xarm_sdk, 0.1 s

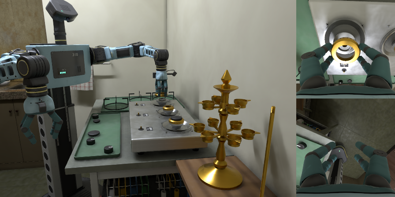R 571 -376 1018, 0 -1 -100, -27 -96 1, 45, tips 18 -31 131, 19 31 131, -19 31 131, -19 -31 131. L 495 353 1011, 0 -1 -100, 73 -68 0, 62, tips 19 38 131, 19 -39 131, -19 -39 131, -19 39 131. Base. Camera 1251 -649 1302, -63 74 -25, 76 65 -2
right.set_servo_cartesian([570.7, -376.0, 1017.6, 179.6, -0.2, -15.9])
right.set_gripper_position(345)
right.move_thumb(18.5, -30.7, 130.6)
right.move_index(18.6, 30.8, 130.9)
right.move_middle(-18.6, 30.8, 131.0)
right.move_ring(-18.6, -31.0, 130.6)
left.set_servo_cartesian([494.8, 352.5, 1010.6, 179.8, 0.3, 47.0])
left.set_gripper_position(468)
left.move_thumb(18.8, 38.4, 131.0)
left.move_index(18.6, -39.4, 131.2)
left.move_middle(-18.6, -39.3, 131.3)
left.move_ring(-18.6, 38.8, 131.2)
base.move(0.0, 0.0, 0.0)

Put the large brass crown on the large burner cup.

right.set_servo_cartesian([570.4, -376.4, 1017.4, 179.7, -0.2, -15.9])
right.set_gripper_position(349)
right.move_thumb(18.4, -30.9, 130.6)
right.move_index(18.6, 31.5, 130.3)
right.move_middle(-18.6, 31.6, 130.4)
right.move_ring(-18.6, -30.5, 129.9)
left.set_servo_cartesian([499.0, 361.7, 1001.8, 180.0, -0.1, 46.5])
left.set_gripper_position(356)
left.move_thumb(18.7, 30.5, 130.3)
left.move_index(18.6, -27.2, 130.3)
left.move_middle(-18.6, -27.2, 130.4)
left.move_ring(-18.6, 28.1, 130.4)
